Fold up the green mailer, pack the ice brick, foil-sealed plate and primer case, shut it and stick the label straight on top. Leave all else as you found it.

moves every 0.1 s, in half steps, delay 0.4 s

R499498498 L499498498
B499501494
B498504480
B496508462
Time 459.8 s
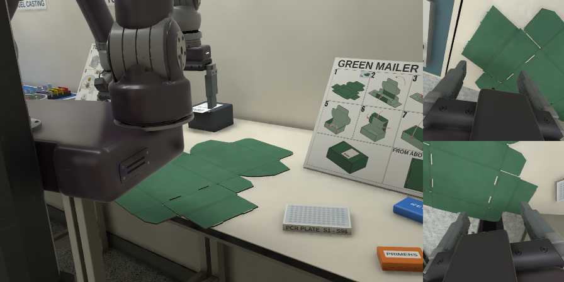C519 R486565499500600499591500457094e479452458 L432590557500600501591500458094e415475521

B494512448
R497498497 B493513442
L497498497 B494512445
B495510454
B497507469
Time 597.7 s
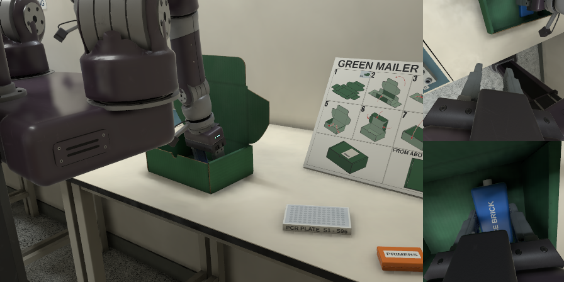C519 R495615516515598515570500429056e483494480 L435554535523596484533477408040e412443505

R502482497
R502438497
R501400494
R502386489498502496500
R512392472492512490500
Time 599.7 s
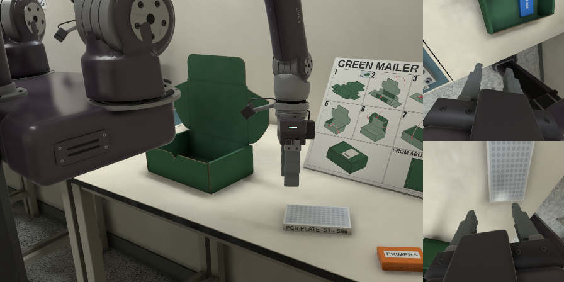C519 R540601460495600492486491401065e528477449 L435554535523596484533477408040e412443505

R499498502498500499500
hold
hold
R496508500500500500529
R494518501500502500500
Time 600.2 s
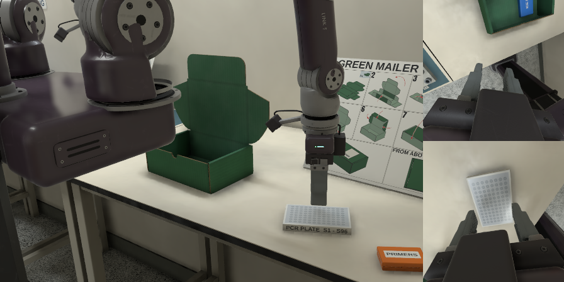C519 R547602452500600500477500403065e531477443 L435554535522596484533477408040e412443505

R496526502
R499532502
R498538499
R499540497
R499534497
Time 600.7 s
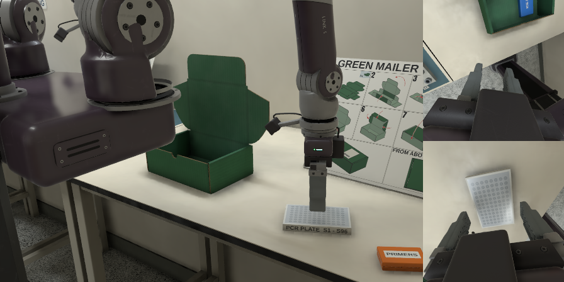C519 R547605452500600500476500403094e532480444 L435554535522596484533477408040e412443505

R498528499
R498514499
hold
R500498500
hold
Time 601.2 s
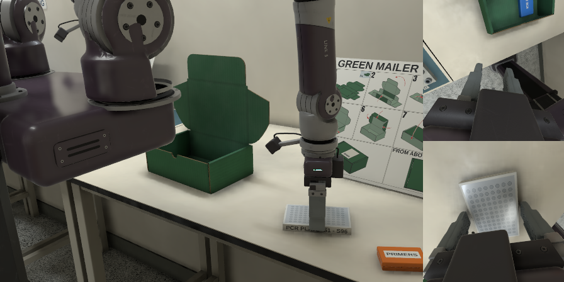C519 R547615452500600500476500403094e535489446 L435554535522596484533477408040e412443505

R498498499500500500488
hold
hold
hold
R498492499
R497460501e498464499 Le500502500
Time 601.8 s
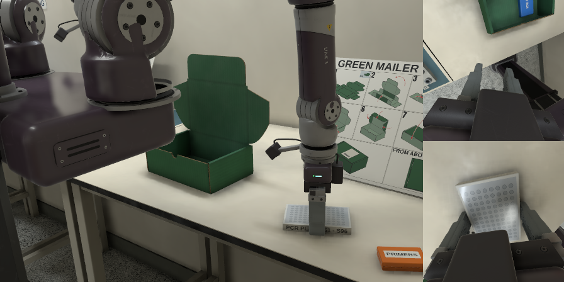C519 R547617452500600500476500403085e535490446 L435554535522596484533477408040e412443505

R490430508502496501500
R465428534501484506500
R438440565501474510500
R422452584503468511500
R418458590503464511500
R416462589505462508500
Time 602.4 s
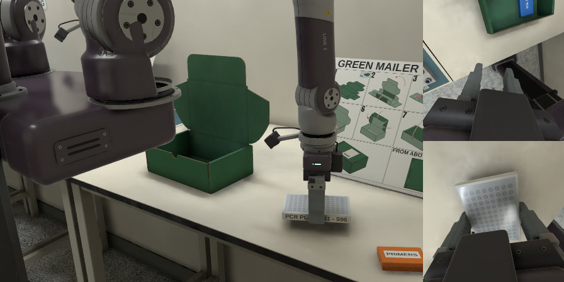C519 R545607454500600501478501402085e531479447 L435554535522596484533477408040e412443505

R413466587507464504500
R411468583509464501500
R408470584509462496500
R410476585510462495500
R413480592510464495500
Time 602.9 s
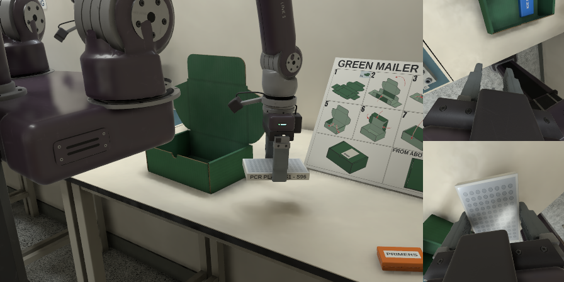C519 R524595477493600501510501401085e512470460 L435555535522596484533477408040e412443505

R420488594505466496500
R426494597502466497500
R431502601499468497500
R435506601495470497500
R437508602496472495500
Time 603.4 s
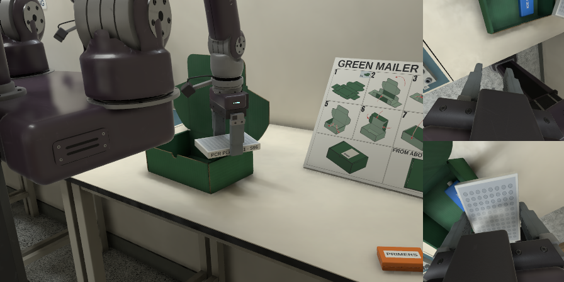C519 R501589500496600506543507410085e491468471 L435554535522596484533477408040e412443505

R440508597496474495500
R461504558498482496500
R487500518
hold
R500498496
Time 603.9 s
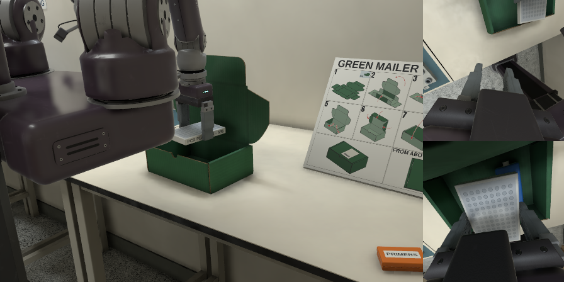C519 R483591528500600501567501426085e477483482 L435554535522596484533477408040e412443505

hold
hold
R502512501
R503528502
R503550499502500501500
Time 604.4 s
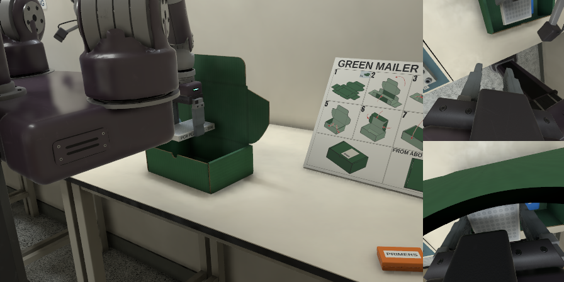C519 R480591533501600500571500429085e476485483 L435554535522596484533477408040e412443505

R502566497
R501576498
R501574498
R499554497
R499532497
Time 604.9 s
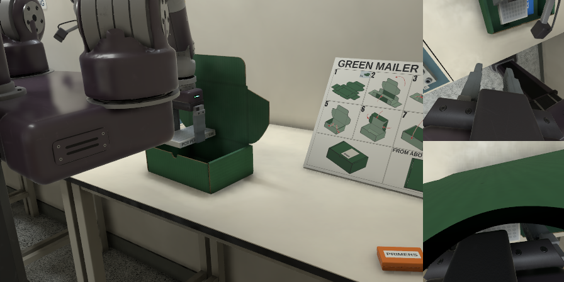C519 R480600534500600500571500429085e477494485 L435554535523596484533477408040e412443505

R499516497
R499508497
hold
hold
hold
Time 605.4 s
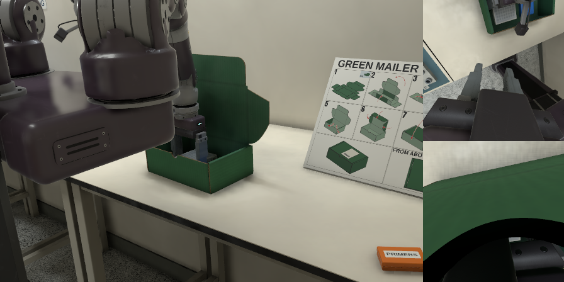C519 R480615534500600500571500429085e477505487 L435554535523596484533477408040e412443505

hold
hold
R500498496
hold
R502496497
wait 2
R499498497500500500510
hold
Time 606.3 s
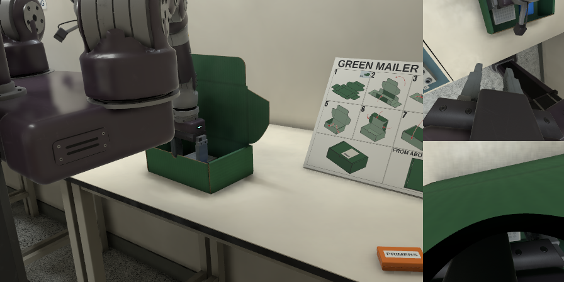C519 R480616534500600500571500429085e477505487 L435554535523596484533477408040e412443505

R499492497
R499454497
R500412496
R503390492
R509396482498502499500
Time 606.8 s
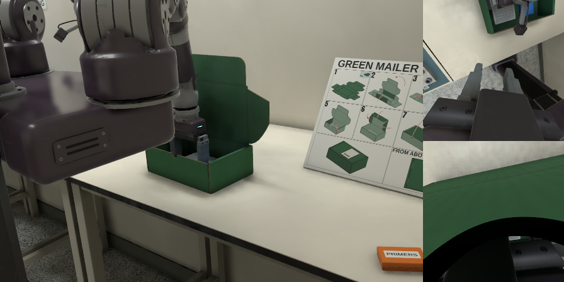C519 R480615534500600500571500429094e477505487 L435554535523596484533477408040e412443505

R536432449497510501500
R565470418497518501500
R577490402497520501500
R580496397497522501500
R580498397498522499500
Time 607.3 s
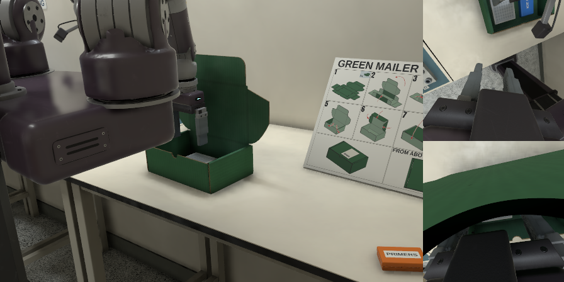C519 R482593531501600501570500428094e479482482 L435554535523596484533477408040e412443505

R580500397498522499500
R579502396497522501500
R580506397498524499500
R580510397498524499500
R579512399500524500500
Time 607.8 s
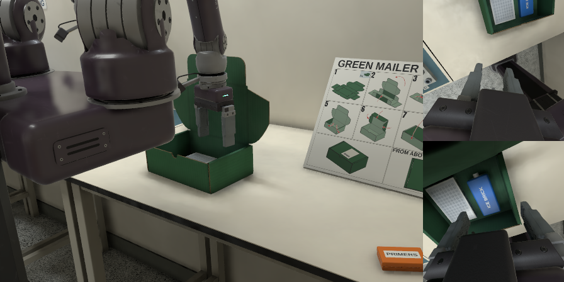C519 R503591506500600500555500416094e494471471 L435554535523596484533477408040e412443505

R579514399502524501500
R578518397501524498500
R578516400501524498500e574510442 Le500502500
R579516399501524498500
R578516397499524497500
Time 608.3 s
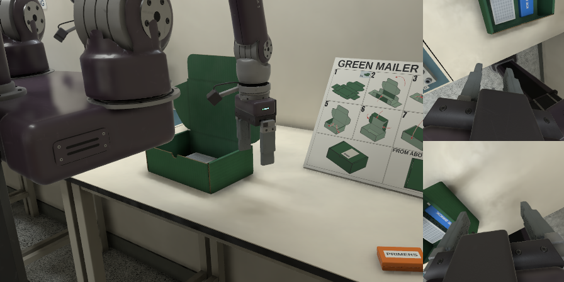C519 R524593479498600501535501406094e513470458 L435554535523596484533477408040e412443505

R579514396498522499500
R579512396498522499500
R579510396498522499500
R578508397497522498500
R578508397497522498500
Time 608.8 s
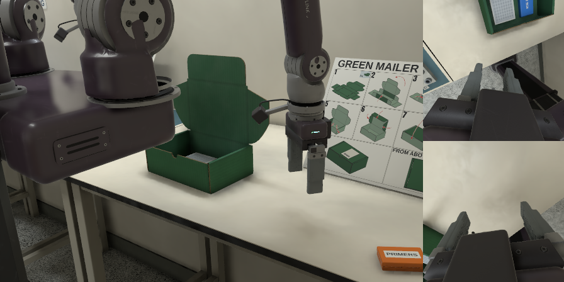C519 R546597453499600503513503401094e531473439 L435554535523596484533477408040e412443505

R576508396497522498500
R571506405497520498500
R544502440497512498500
R515500476
hold
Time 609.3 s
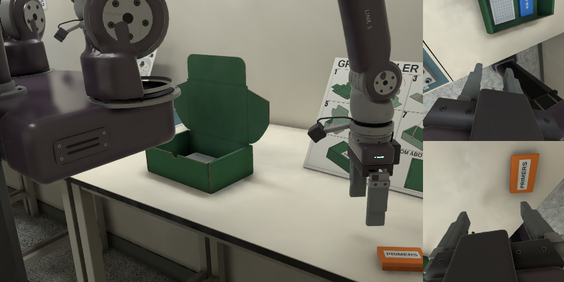C519 R567600426499600502492502400094e542479418 L435554535523596484533477408040e412443505

hold
hold
hold
hold
R497498501
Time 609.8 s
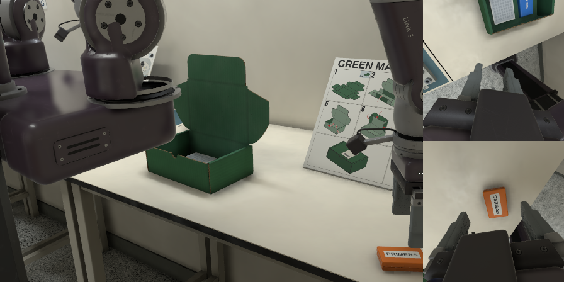C519 R575601416500600501485501401094e544481413 L435554535522596484533477408040e412443505

hold
hold
hold
R495524492500502500477
R493550489
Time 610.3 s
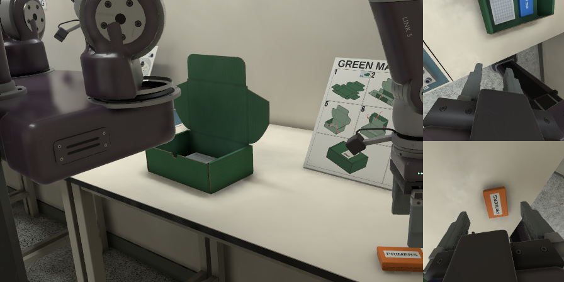C519 R575601416500600501485501401094e544481413 L435554535522596484533477408040e412443505

R494554491
R498544496
R498536499
R498530499
R498516499
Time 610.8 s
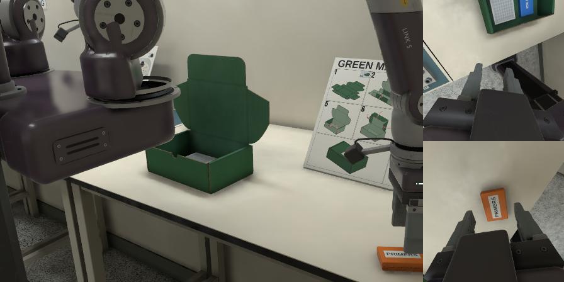C519 R574608414500600501484501401071e546488412 L435554535522596484533477408040e412443505

hold
hold
hold
R497498501500500500474
hold
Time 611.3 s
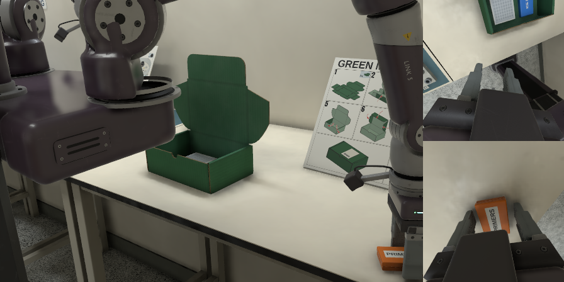C519 R574617414500600501484501401071e548494412 L435554535522596484533477408040e412443505

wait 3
R498498499500500500496
R497476501
R492438505
R475428529500492500500
R447446566500482500500
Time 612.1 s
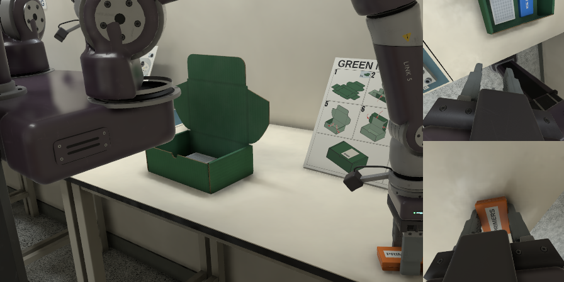C519 R574617414500600501484501401049e548494412 L435554535522596484533477408040e412443505

R428468594499478502500
R420478606501476503500
R418482607502474501500
R417480604502474501500
R415478603502472504500
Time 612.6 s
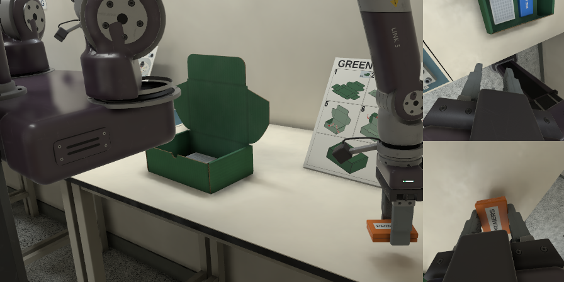C519 R567604424501600500493500400049e541480422 L435554535522596484533477408040e412443505

R416476601502472504500
R415474603501474503500
R416474601501474503500
R418474602502472501500
R417476604502472501500
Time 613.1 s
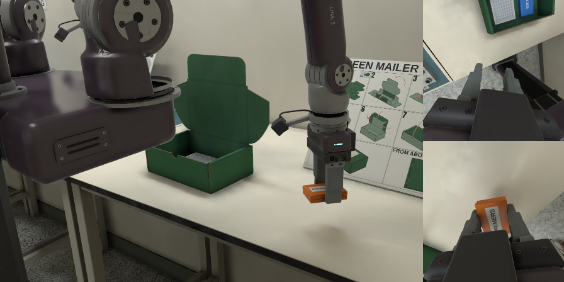C519 R546598452500600500517500401049e527473444 L435554535522596484533477408040e412443505

R418480602502472501500
R418486602502472501500
R419492605502470501500
R420496606502470501500
R421500609502470501500
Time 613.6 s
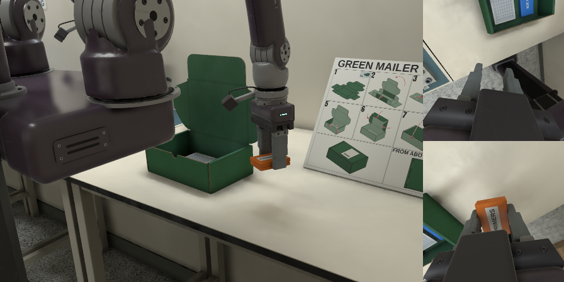C519 R524592480500600499541499409049e507469462 L435554535522596484533477408040e412443505

R422502607502468501500
R440500583504476500500
R470498538
R494498506502496501500
hold
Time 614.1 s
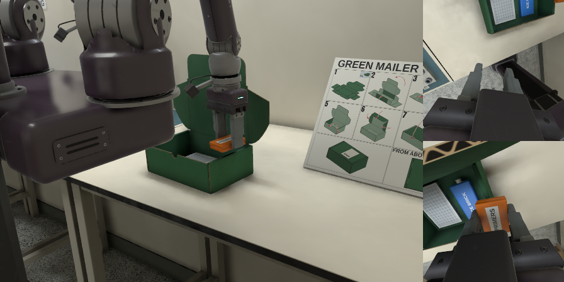C519 R502591509501600499565499424049e490475475 L435554535522596484533477408040e412443505

hold
R501514498
R503530499
R503550499
R501562498
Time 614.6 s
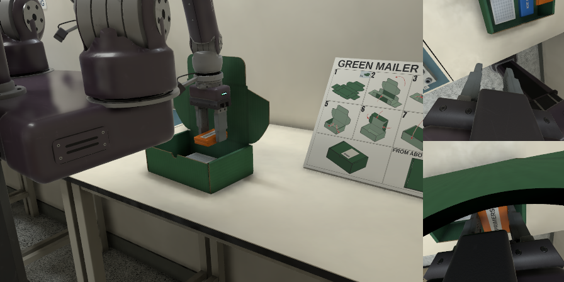C519 R497591516500600500571500430049e487477477 L435554535522596484533477408040e412443505

R501556498
R501540498
R499530497
R499522497
R499514497
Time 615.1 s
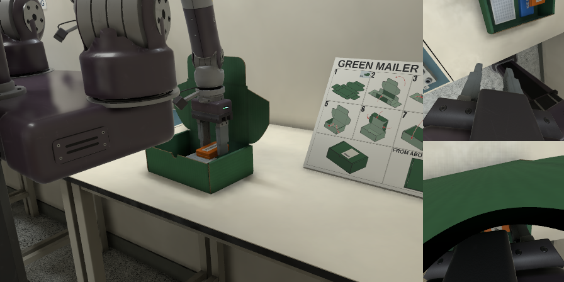C519 R497603517500600500571500430049e488487480 L435554535523596484533477408040e412443505

R501508498
hold
hold
hold
R500500496500500500510 L536516510499486506500
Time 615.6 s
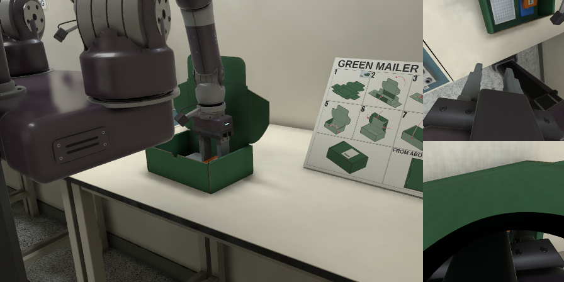C519 R497610517500600500571500430049e489492482 L435554535523596484533477408040e412443505

R500494496 L572532524495470511500
R501456498 L585540529493462512500
R500416496503498499500 L582538532494462510500
R500404488504488500500 L579538532494462510500
R501414479508474503500 L572534528493464507500
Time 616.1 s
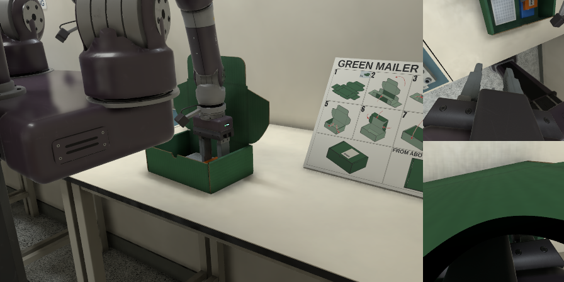C519 R497610517500600500571500430059e489492482 L440557537521597484540477411040e417446510

R506436471511458505500 L547522515496478502500
R510460464515442507500 L518506504500492500500
R516478458516436508500
R524486458516436505500
R533494462516436501500e538492469
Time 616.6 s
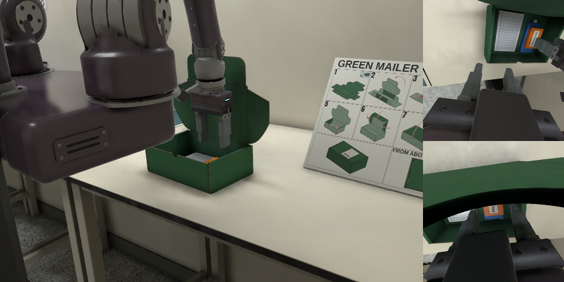C519 R498590515499600505580504440059e489473473 L460568546517597482569476432040e431457520

R540504461518436497500e541502471
R548512461519436495500 Le501498503
R553514460522436495500
R561510458525436497500
R566504454527438498500
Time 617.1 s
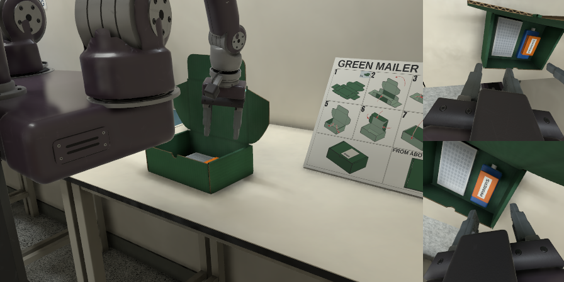C519 R504586504488598516599513496059e499468464 L461568546517597483570476433040e431457520

R571496450529442502500
R571492450530446505500
R543494468520466503500
R514498490
hold
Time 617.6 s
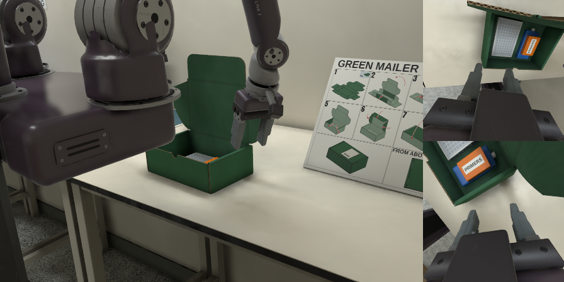C519 R521589493476593529584505554059e514475450 L462568546517597483570476433040e431456520

hold
hold
R499498497
hold
R501498498
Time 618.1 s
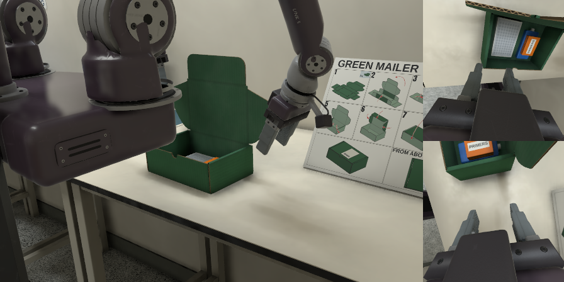C519 R529588488467588534571499570059e519477446 L462568546517597483570476433040e431456520

hold
hold
hold
B499504500
B495516501
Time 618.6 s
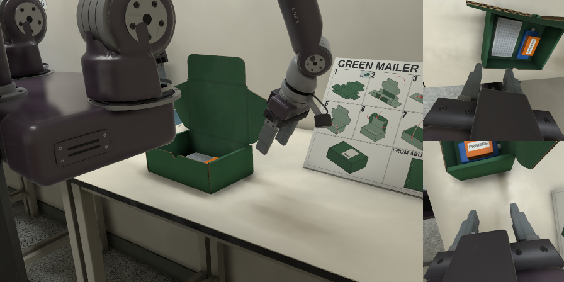C519 R529588488468588534571499570059e519477446 L462568546517597483570476433040e431456520

B490531502
B487542502
B487544502
B488539502
B491527501
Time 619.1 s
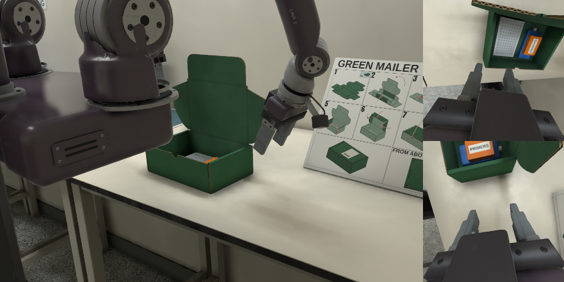C519 R524589491467588534571500570059e513477449 L457568548516597484570477433040e424456523

B497511500
hold
hold
hold
hold
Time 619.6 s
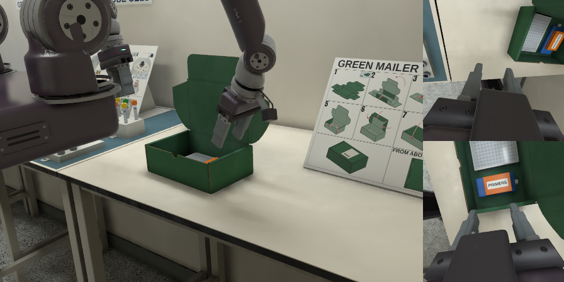C519 R504588501468589533571499571059e497478458 L437568558518597483570475433040e408456531

hold
hold
hold
hold
hold
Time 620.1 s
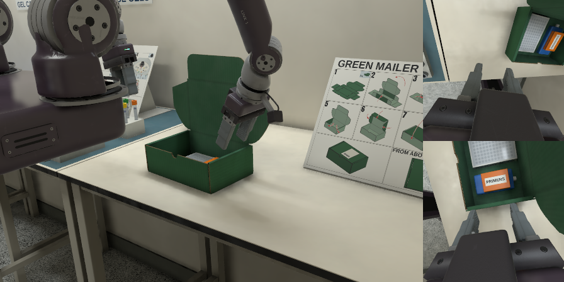C519 R506588500467588533571499571059e497477457 L439568558517597483570476433040e408456531

R492506497500500500512 L530506535503494502466
R486512496500498500500 L563514573508486503500
L583522583508488498500
L590526575506492490500
L596530565506496483500
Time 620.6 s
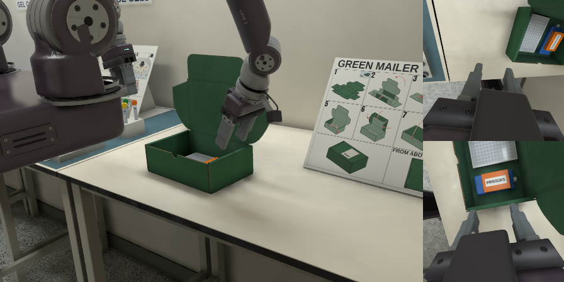C519 R506589500467588533571499571071e497478458 L441568560517597484572477434040e410458533

L596532551505502482500
R497498498 L590538512498510496500
L579540476491514514500
L549526474494510513500
L516508489500504504500
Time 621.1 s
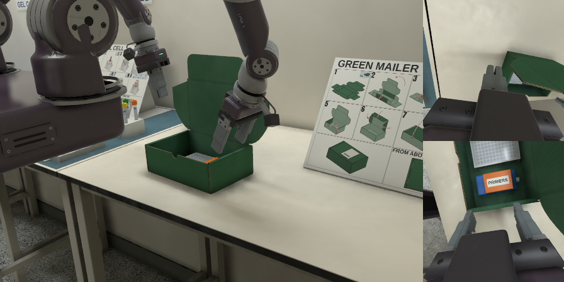C519 R505590500467588533570500571071e497478458 L466576580525596489573474437002e421476542

hold
hold
L497498498
hold
hold
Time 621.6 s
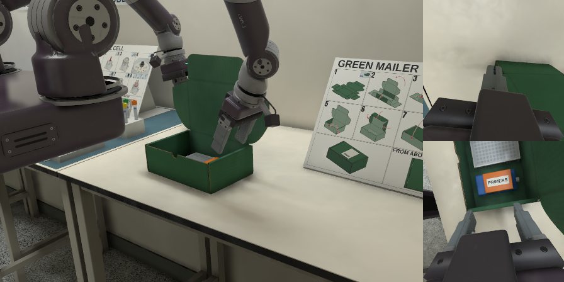C519 R505590500467588533570500571071e497478458 L477582577517597484571476433002e430487542

hold
R498498499
hold
hold
R497520501
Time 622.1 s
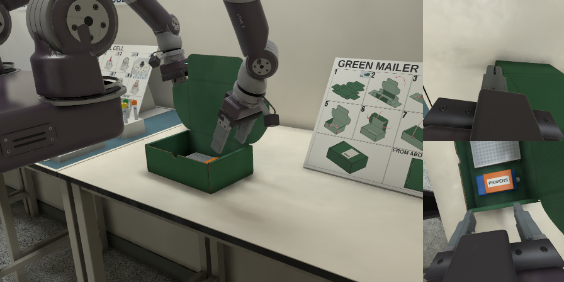C519 R505590500467588533570500571071e497479458 L477582577518597484570476433002e430487542

R496540500500502500500
R497542498 L498498496
R498532499 L493498493
R498518499 L471498479
R499512497 L449498465
R499512497501500498500 L450500452501500498500
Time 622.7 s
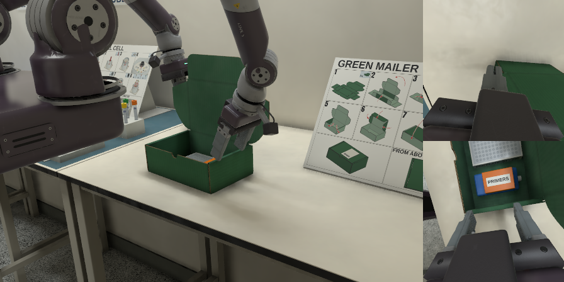C519 R505597500467588533571500571071e498484460 L477582577518597484571476433002e430487542

L469502445503498495500
L490500444511496490500
L508496446517496485500
L522492450521494478500
L529490457523492474500
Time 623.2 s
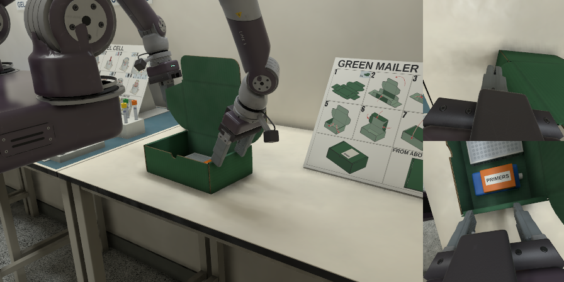C519 R505598500465588533571501571071e500486460 L467582567520597486570476433001e426476538

L524498458523492479500
L514510455517494485500
L518508457508496491500
L528502463
L541500476
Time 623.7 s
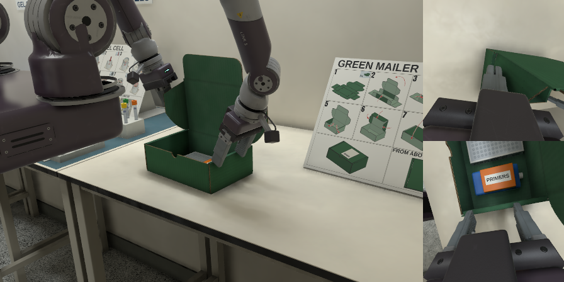C519 R505598500465588533571502571070e500486460 L472582555538592507570476433002e423470525

L547498489
L545498500
L538500503
L527500505
hold
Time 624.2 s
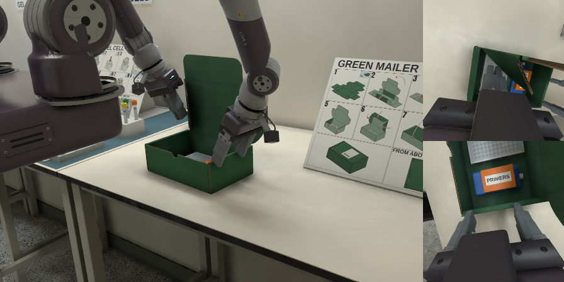C519 R505598500465588533571501570070e500486460 L479583548541590512571477433002e426473518

L488496490497502501500
L461496480494502506500
L439496488489504510500
R497506501 L426498505485506512500
R497488501 L424496528484506514500
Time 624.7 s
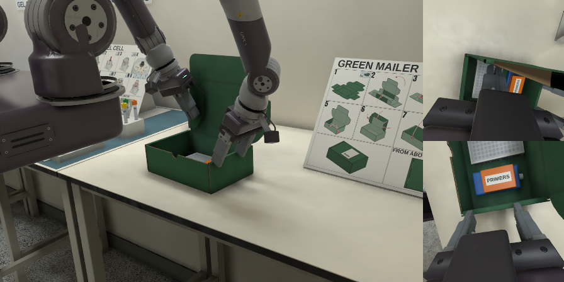C519 R505598500465588533571501570071e500486460 L484583548541591510570476433002e429473519

R502458497499504497500 L429492541486510515500
R524406484493532503500 L445496524496536507500
R546368472487560509500 L460500501507566497500
R560368479486574515500e489438469 L468502487511580490500e485508516
R574386499489578521500 L474506486512582489500
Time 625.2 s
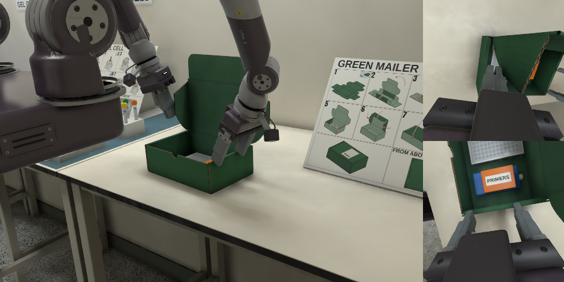C519 R505595500466588534572501570071e498483459 L466582552531595497569475432002e424467528

R587414534495574523500 L483512489511580486500
R598440566499568523500 L490516489511580483500
R599460583501564524500 L500520486513580480500
R587478583498564522500 L506522483512578477500
R552528561479564518500 L510522480510578473500
